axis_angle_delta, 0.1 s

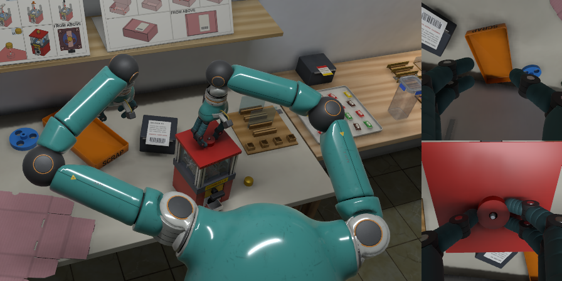R 422 155 250, -1 0 -100, -60 80 0, 26, tips 0 -22 145, 12 22 147, -12 20 146. L 431 432 295, 30 17 -94, -56 83 -3, 40, tips 0 29 145, 12 -28 146, -12 -28 146. Base. Camera -659 239 1318, 71 -6 -70, 3 -99 12

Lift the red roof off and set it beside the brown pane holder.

right position: 0.0 0.0 2.2; rotation: 0.34 -0.86 -0.37 0.2; gripper: 1.1; thumb: 0.0 2.3 -1.0; index: 0.0 -1.9 -0.8; middle: 0.0 -1.8 -0.7
left position: 0.0 0.0 0.0; gripper: 4.0; thumb: 0.0 0.0 0.0; index: 0.0 -0.1 0.0; middle: 0.0 -0.1 0.0
